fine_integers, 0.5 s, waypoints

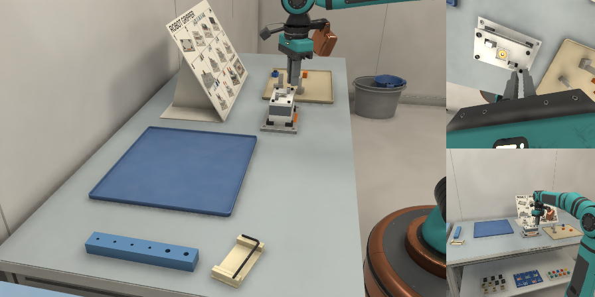R 570 124 104, 0 0 -100, 71 -70 0, 11. Camera 254 1189 495, 39 -78 -48, -90 -44 -2
56957,12359,10372,-28954,-12128,-23,1117

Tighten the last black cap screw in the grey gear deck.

56975,12323,10613,-17323,-26261,-67,1117
